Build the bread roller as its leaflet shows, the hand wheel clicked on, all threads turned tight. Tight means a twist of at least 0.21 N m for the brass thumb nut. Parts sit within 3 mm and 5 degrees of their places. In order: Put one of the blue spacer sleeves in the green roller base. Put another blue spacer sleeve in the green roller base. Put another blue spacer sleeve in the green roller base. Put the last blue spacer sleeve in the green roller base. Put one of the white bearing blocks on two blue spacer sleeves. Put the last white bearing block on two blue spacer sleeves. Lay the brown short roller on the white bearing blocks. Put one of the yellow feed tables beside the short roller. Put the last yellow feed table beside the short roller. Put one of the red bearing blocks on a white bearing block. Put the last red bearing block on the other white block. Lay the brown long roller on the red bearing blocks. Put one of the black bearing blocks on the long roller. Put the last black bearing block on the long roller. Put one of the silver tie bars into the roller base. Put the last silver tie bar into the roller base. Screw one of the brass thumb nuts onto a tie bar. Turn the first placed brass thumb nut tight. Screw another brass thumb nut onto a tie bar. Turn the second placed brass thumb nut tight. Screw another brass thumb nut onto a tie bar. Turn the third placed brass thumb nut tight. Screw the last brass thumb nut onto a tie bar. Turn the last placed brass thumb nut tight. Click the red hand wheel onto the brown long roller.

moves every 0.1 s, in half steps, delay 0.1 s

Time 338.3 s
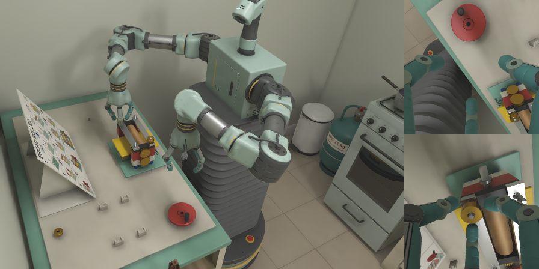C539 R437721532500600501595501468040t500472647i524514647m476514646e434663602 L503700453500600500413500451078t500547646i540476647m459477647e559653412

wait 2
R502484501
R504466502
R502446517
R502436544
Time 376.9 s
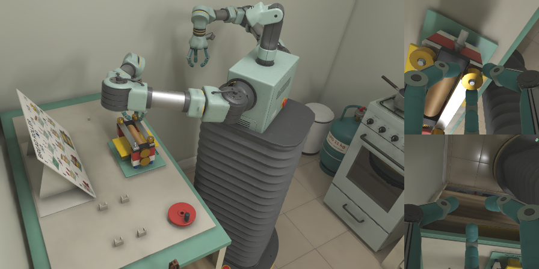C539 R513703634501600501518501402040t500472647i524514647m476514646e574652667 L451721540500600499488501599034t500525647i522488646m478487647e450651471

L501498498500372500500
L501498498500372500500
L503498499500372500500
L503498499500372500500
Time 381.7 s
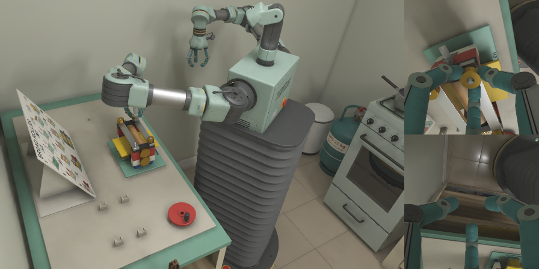C539 R513703634501600501518501402040t500472647i524514647m476514646e574652667 L451721540499600500576501565020t500518646i517490646m484494646e450647471

hold
L499498502500514500500t500484492i481518487m523501489
L500498500500528500500t500480490i477520483m528504485
L498498499500536500500t500480489i476521482m528504484
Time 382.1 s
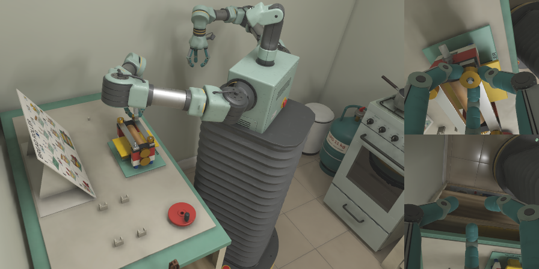C539 R513703634501600501518501402040t500472647i524514647m476514646e574652667 L451721540499600500580501560020t500517646i517489646m484495646e450646471

L498498499500538500500i477522482m529503484
L498498499500538500500i479523483
L498498499500538500500
L498498499500532500500i480525483m530500484
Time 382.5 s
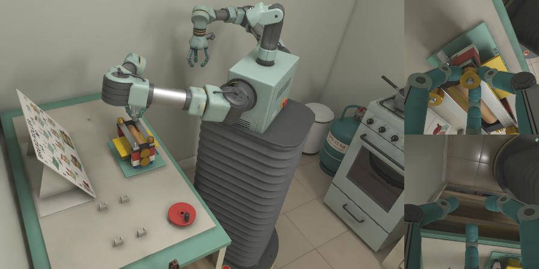C539 R513703634501600501518500402040t500472647i524514647m476514646e574652667 L451721540500600500591501541019t500517646i516488646m484496646e451646471

L500498500500524500500
L500498500502518501500m531499485
L501498498500498500500
L501498498500494500500i481527482m531498484
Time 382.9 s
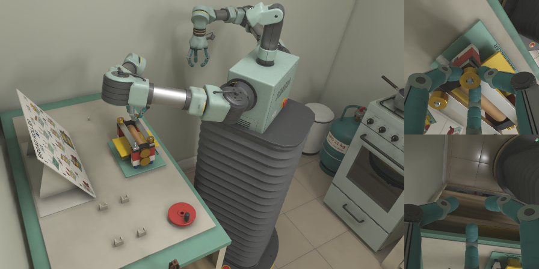C539 R513703634501600501518501402040t500472647i524514647m476514646e574652667 L451721540500600500594500533019t500517646i516488646m484496646e451645471

hold
Lm531497484
hold
Lt499484492i479521484m527501486
Lt500493497i491509495m510502496
Lt500501500i501500500m499500500
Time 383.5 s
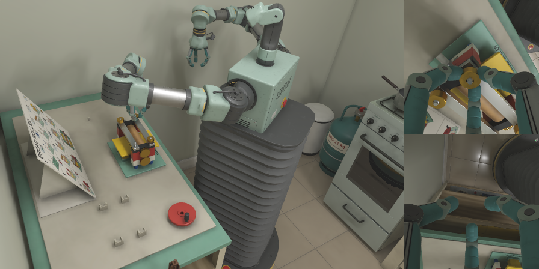C539 R513703634501600501518501402040t500472647i524514647m476514646e574652667 L451721540500600500593500536020t500517646i516488646m483496646e451645471

Lt500502500i502500500m499498500
Lt500503500i503499500m499497500
Lt500503500i504499500m498497500
Lt500508500i508498500m493492500
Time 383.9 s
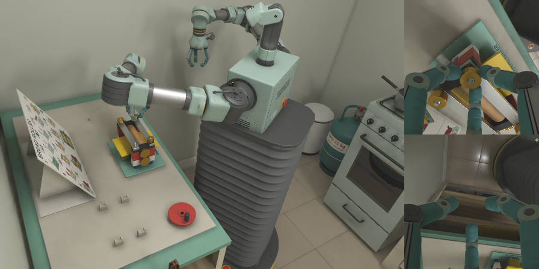C539 R513703634501600501518501402040t500472647i524514647m476514646e574652667 L451721540500600500594500535027t500521646i519486646m480494646e451645471

Li506499500m494491500
Li503500500m496494500
Lm499497500
hold
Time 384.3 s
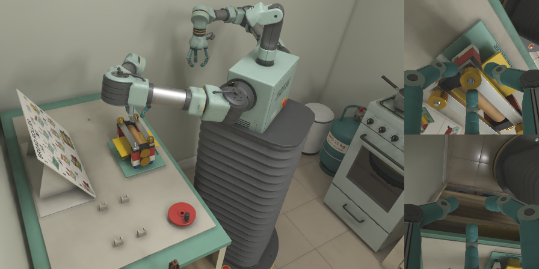C539 R513703634501600501518501402040t500472647i524514647m476514646e574652667 L451721540500600500594500535040t500528646i524486646m475486646e451645471

hold
L503496499
R488488496 L503484499
R473476495 L501466498
R452462493 L501446485
R439454491 L501434467
R440454489 L502432452
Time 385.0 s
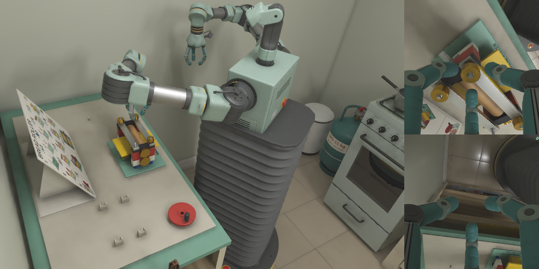C539 R506698633501600501518500402040t500472647i524514647m476514646e567649665 L451713538500600500594501535040t500528646i524486646m475486646e452641469

R454462490 L503438441
R474476493 L503450445
R490488497 L503464459
L503478477
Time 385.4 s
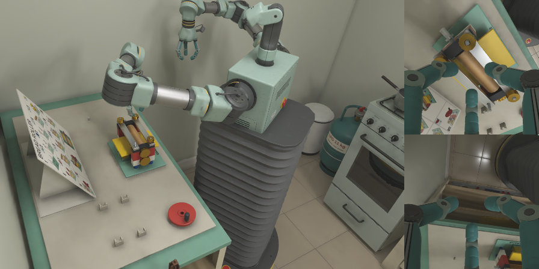C539 R499693632501600501518500402040t500472647i524514647m476514646e561645662 L451705529500600500594500535040t500528646i524486646m475486646e456637459

hold
hold
R502498501
hold
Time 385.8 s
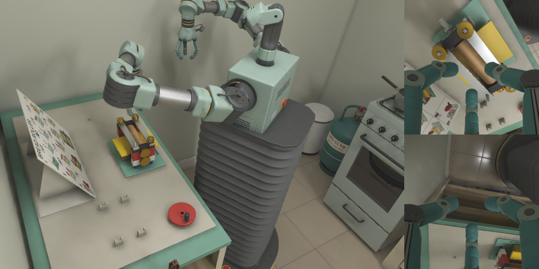C539 R499693632501600501518500402040t500472647i524514647m476514646e561645662 L451703528500600500594500535040t500528646i524486646m475486646e456637458

hold
B500499502
B501497507
B501495514
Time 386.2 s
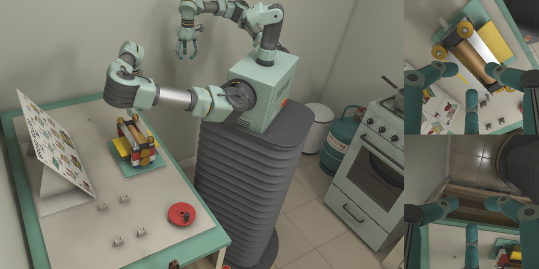C539 R498693632501600501519501402040t500472647i524514647m476514646e560645662 L452703526500600500593500536040t500528646i524486646m475486646e457636457

B502492521
B502490527
B503487532
B503485538
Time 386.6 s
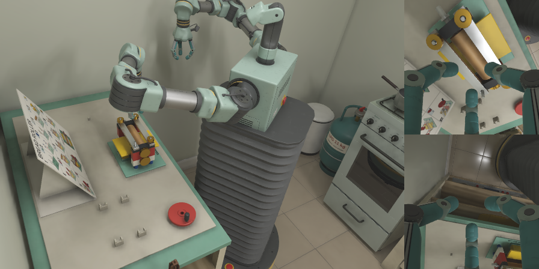C539 R491693629501600501527501404040t500472647i524514647m476514646e551645665 L453703520500600500590500544040t500528646i524486646m475486646e464636452

B504483544
B504482550
B505480554
B505478559
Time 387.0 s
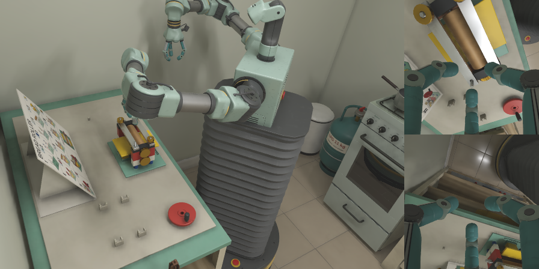C539 R479693623501600501541501409040t500472647i524514647m476514646e534645667 L458703510500600500582500557040t500528646i524486646m475486646e478637445

B506475564
B507474569
B507473572
B507472575
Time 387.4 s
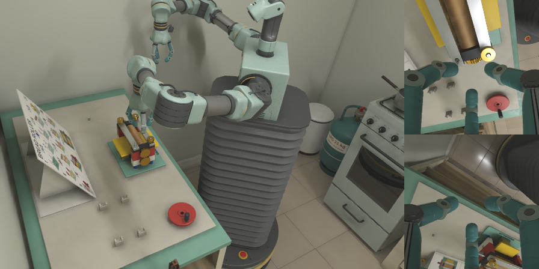C539 R464693613501600501559500419040t500472647i524514647m476514646e510645667 L467703498500600500569500573040t500528646i524486646m475486646e499637438

B508470578
B509469581
B508469583
B508468585
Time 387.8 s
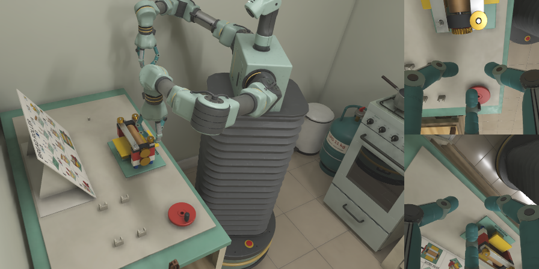C539 R451693599501600501575500434040t500472647i524514647m476514646e481645660 L479703487500600500552500586040t500528646i524486646m475486646e526637435

B509468586
B509467587
B509467587
B509467587
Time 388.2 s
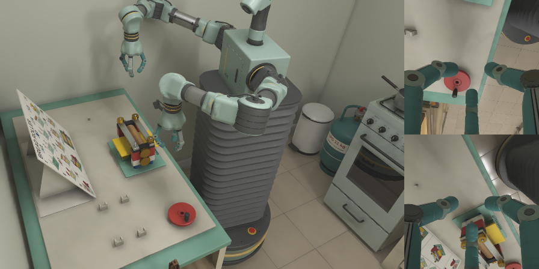C539 R439693576500600501591501458040t500472647i524514647m476514646e454645646 L498703477500600500525500597040t500528646i524486646m475486646e554637440

B509468586
B509468585
B509469583
B508469581
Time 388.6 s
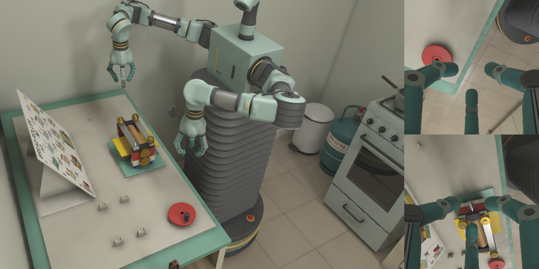C539 R434693554500600501598500482040t500472647i524514647m476514646e431645625 L516703472500600500500500600040t500528646i524486646m475486646e580637451

B508470579
B507471576
B507473573
B507475569
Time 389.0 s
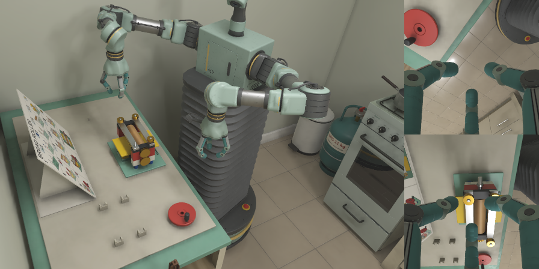C539 R435693534499600501600500504040t500472647i524514647m476514646e415645602 L532703473500600500478500598040t500528646i524486646m475486646e600637466

B507476565
B505477560
B505479555
B505481550
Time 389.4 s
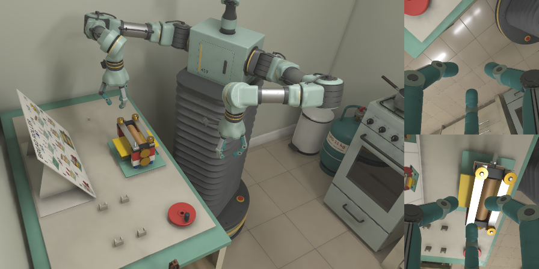C539 R438693518499600501598500522040t500472647i524514647m476514646e407645581 L545703475500600500461500592040t500528646i524486646m475486646e614637481

B504483545
B503485539
B503487533
B502490527
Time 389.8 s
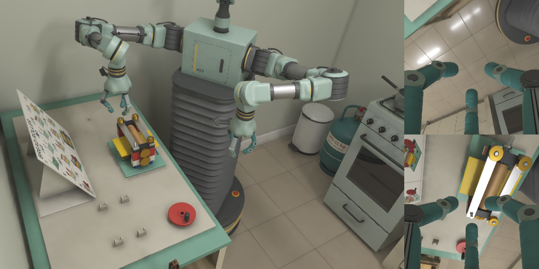C539 R442693509499600501595501532040t500472647i524514647m476514646e403645567 L553703478500600500451500587040t500528646i524486646m475486646e621637492

B501492521
B501494515
B501497509
hold
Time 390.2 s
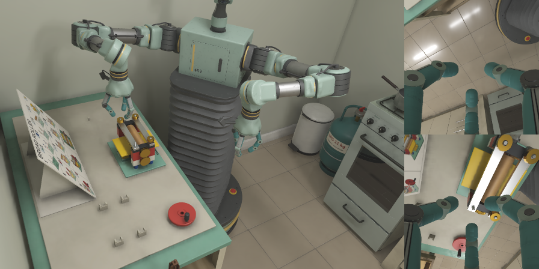C539 R444693506499600501593500536040t500472647i524514647m476514646e403645561 L556703479500600500448500585040t500528646i524486646m475486646e623637497

hold
hold
hold
hold
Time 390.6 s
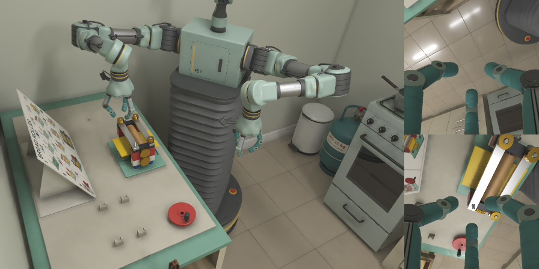C539 R444693506499600501593501536040t500472647i524514647m476514646e403645561 L556703479500600500448500585040t500528646i524486646m475486646e623636497

R478498511498492499500
R453498521497482501500
R420496533496472500500
R397494542494464499500
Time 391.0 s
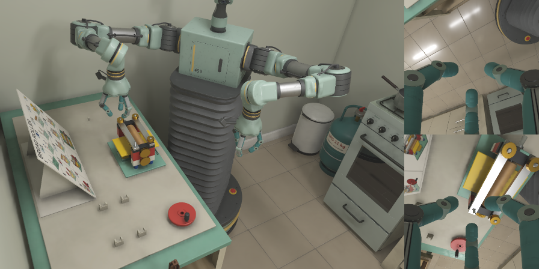C539 R437693508499600500590501544040t500472647i524514647m476514646e399645567 L556703479500600500448500585040t500528646i524486646m475486646e623636497

R383496548494460499500
R378496549493456501500
R378496549493456501500
R378496549493456501500
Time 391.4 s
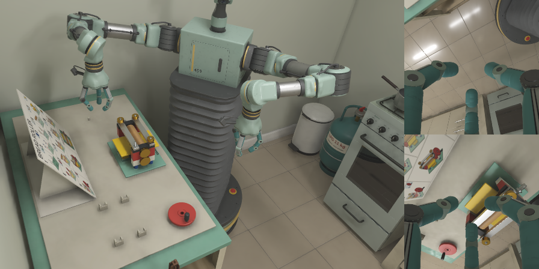C539 R415693516500600495575503566040t500472647i524514647m476514646e392646585 L556703479500600500448500585040t500528646i524486646m475486646e623637497

R379496548493456501500
R379494548493456501500
R379494548493456501500
R380494548493456501500
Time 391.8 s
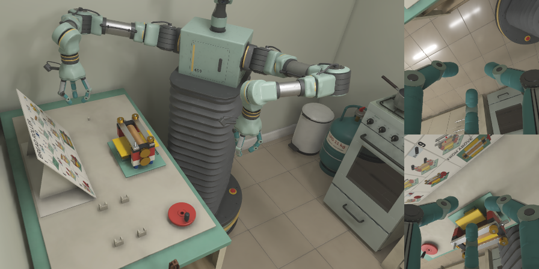C539 R393692524503600491555506583040t500472647i524514647m476514646e389647599 L556703479500600500448500585040t500528646i524486646m475486646e623637497

R380496548492454503500
R380496548492454503500
R379494548492454503500
R379496548493456501500
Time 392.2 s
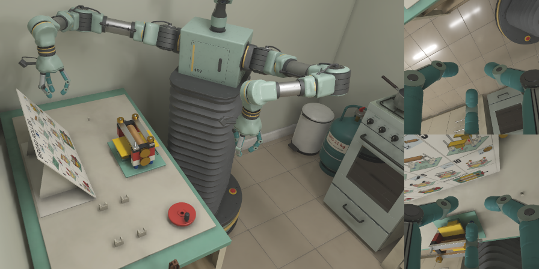C539 R371692532505599487530511595040t500472647i524514647m476514646e388648606 L555703479501600500448500585040t500528646i524486646m475486646e623637497

R382502549495458502500
R387516552495460502500
R406544555495468502500
R429572555496478503500
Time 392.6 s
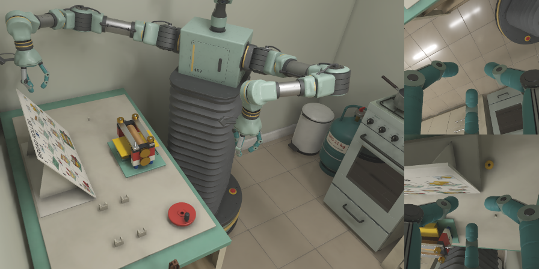C539 R350695541509598485506514599040t500472647i524514647m476514646e388649605 L555703479501600500448500585040t500528646i524486646m475486646e623637497

R456600547
R477612531
R499620506499498502500
R513618484
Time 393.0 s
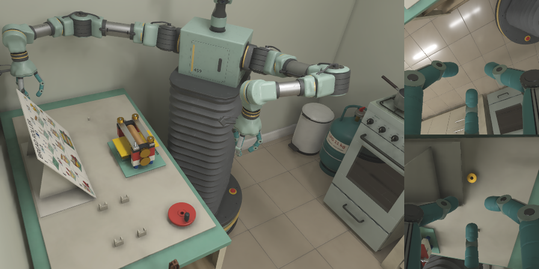C539 R344715547509598485501515599040t500472647i524514647m476514646e387657608 L555703479501600500448501585040t500528646i524486646m475486646e623637497

R523614469
R523606465
R517586475
R511562488
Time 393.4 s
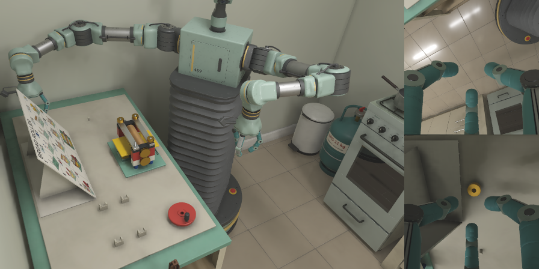C539 R347735541509598485501515599040t500472647i524514647m476514646e387665604 L555703479501600500448500585040t500528646i524486646m475486646e623637497

R504534500
hold
hold
hold
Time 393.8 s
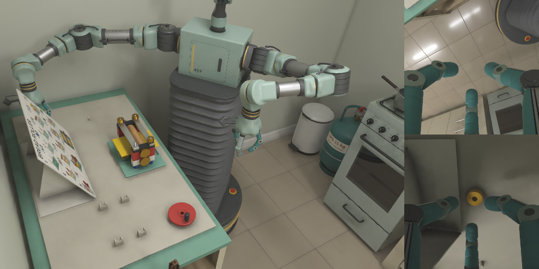C539 R347740541509598485501515599040t500472647i524514647m476514646e387667603 L555703479501600500448501585040t500528646i524486646m475486646e623637497

hold
hold
R505494498
hold
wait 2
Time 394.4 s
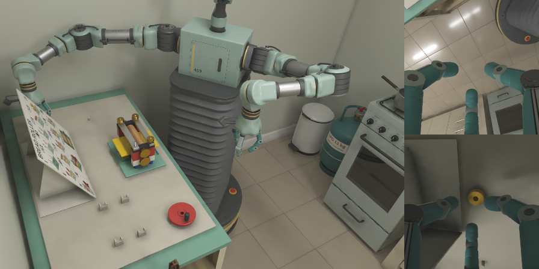C539 R347740541509598485501515599040t500472647i524514647m476514646e387667603 L555703479501600500448500585040t500528646i524486646m475486646e623637497

R506512501
R506530501
R508546502
R505552503
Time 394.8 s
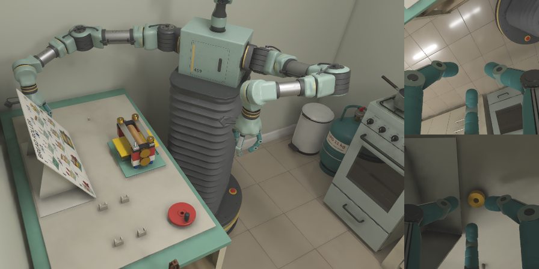C539 R348744541509598485501515599040t500472647i524514647m476514646e387669602 L555703479501600500448500585040t500528646i524486646m475486646e623637497

R505546503
R504534502
R504518502
hold
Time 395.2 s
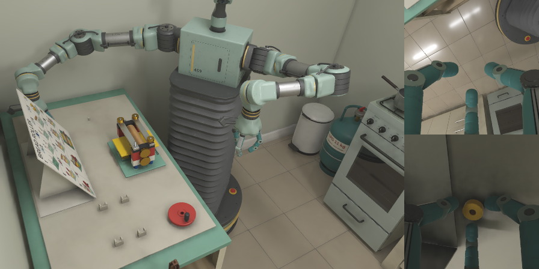C539 R348752541509598485501515599040t500472647i524514647m476514646e387672601 L555703479501600500448500585040t500528646i524486646m475486646e623637497

hold
hold
Rt500505500i496498500m504498500
hold
Rt500505500i496498500m504498500
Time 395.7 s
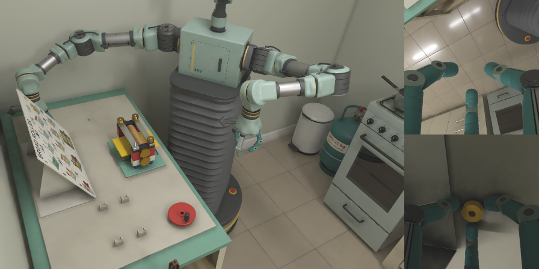C539 R348752541509598485501515599032t500476647i521512646m479512646e387672601 L555703479501600500448500585040t500528646i524486646m475486646e623637497

Rt500505500i496498500m504497500
Rt500505500i496498500m504497500
Rt500505500i496498500m504497500
Rt500501500i500499500m504498500
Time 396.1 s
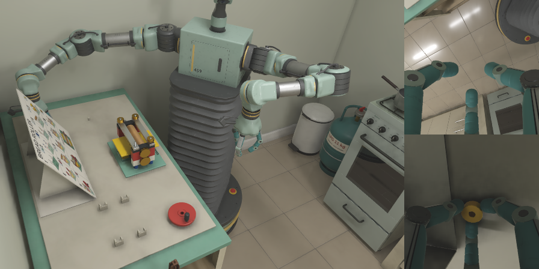C539 R348752541509598485501515599025t500481647i518511647m482510647e387672601 L555703479501600500448501585040t500528646i524486646m475486646e623637497

Rt500503498i497498498m503498498
Rt500507497i491495496m508496496
Rt500509496i489494495m509495495
hold
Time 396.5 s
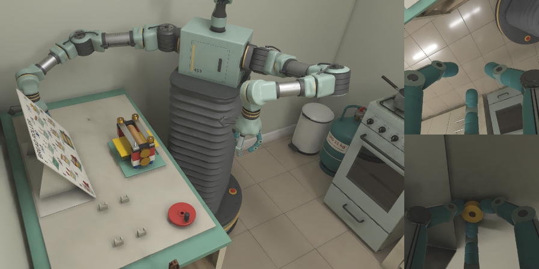C539 R348752541509598485501515599022t500482646i517510646m484509646e387672601 L555703479501600500448501585040t500528646i524486646m475486646e623637497

Rt500507497
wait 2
R502472501e501484498
R501446503e499472506
R496416512e496460516
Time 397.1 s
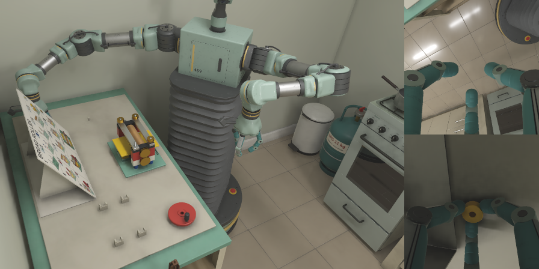C539 R348750541509598485501515599022t500482646i517510646m484509646e387670602 L555703479501600500448501585040t500528646i524486646m475486646e623636497

R491400527
R484386539
R479378545t500508496i488493494m510494495
R482372538t500509496i487492493m512494494
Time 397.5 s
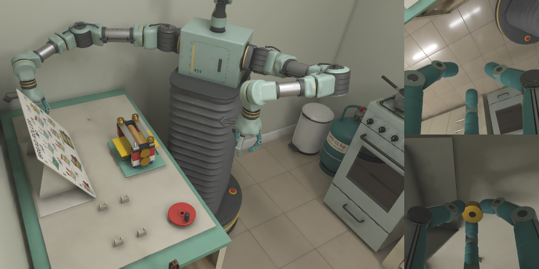C539 R346732545509598485501515599022t500482646i517510646m484509646e386662608 L555703479501600500448500585040t500528646i524486646m475486646e623637497

R491370522t500510496i486492493m512493494
R514376487
R534388457502496501500
R566416437502476501500
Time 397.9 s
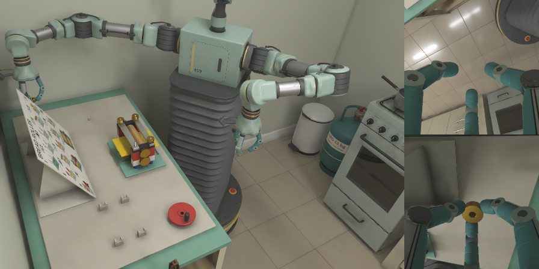C539 R345710547509598484501516599021t500483646i517511646m484509646e387655609 L555703479501600500448501585040t500528646i524486646m475486646e623637497

R591446432500454500500
R611476438500434500500
R621492445500422500500
R625500450500416500500
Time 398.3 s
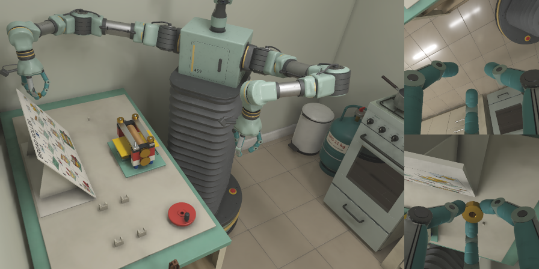C539 R363702535513599489466515593021t500483646i517511646m484509646e387651604 L555703479501600500448500585040t500528646i524486646m475486646e623637497

R625504450500414500500
R624504452501414498500
R625504450501414498500e511482440
R625504450499414497500
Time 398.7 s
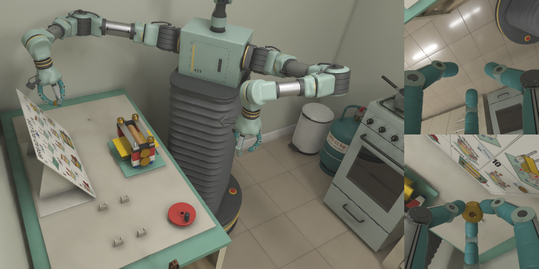C539 R386703526517599498423514562021t500483646i517511646m484509646e388649597 L555703479501600500448501585040t500528646i524486646m475486646e623637497

R625504450498414499500
R625504450498416499500i487491493m513494494
R625504450500416500500
R625502450500416500500
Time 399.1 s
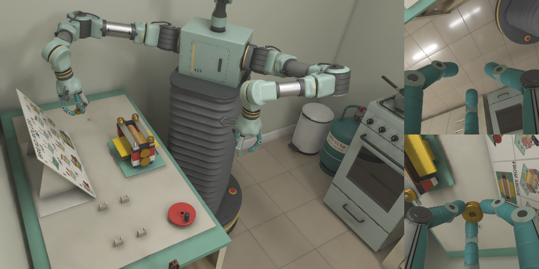C539 R408704517516599506402515514021t500483646i517510646m484510646e392646584 L555703479501600500448500585040t500528646i524486646m475486646e623636497

R627504451500414500500
R626504452498414499500
R624504452498414499500
R624504452498416499500
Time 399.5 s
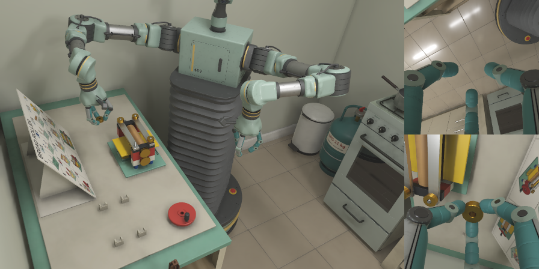C539 R427706509511599513406514468021t500482646i518510646m485510646e400643567 L556703479501600500448500585040t500528646i524486646m475486646e623636497

R624504452500416500500
R621506452500418500500
R610510458500424500500
R578524471500448500500
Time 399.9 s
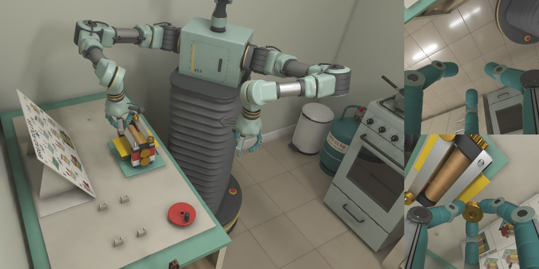C539 R452707499502599517439515422021t500482646i518510646m485510646e413641549 L556703479500600500448500585040t500528646i524486646m475486646e623636497

R540534487500472500500
R512528499499490497500
R499514502i485492493m511494495
hold
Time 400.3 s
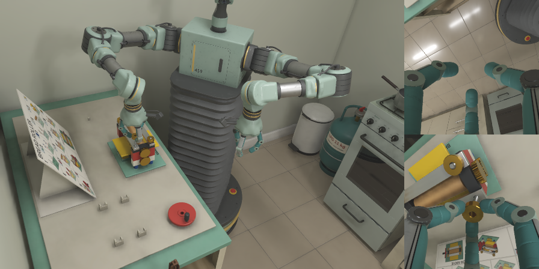C539 R457712497500599517450515415021t500482646i518510646m485510646e417643545 L556703479500600500448500585040t500528646i524486646m475486646e623636497

hold
R501496503
Rm512493494
hold
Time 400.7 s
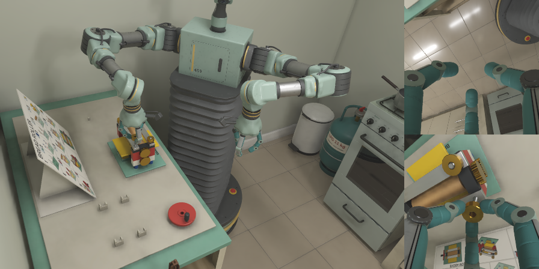C539 R457712497501599517450515415021t500483646i517510646m484510646e417644545 L556703479500600500448500585040t500528646i524486646m475486646e623636497

R497498505
hold
R497498505
hold
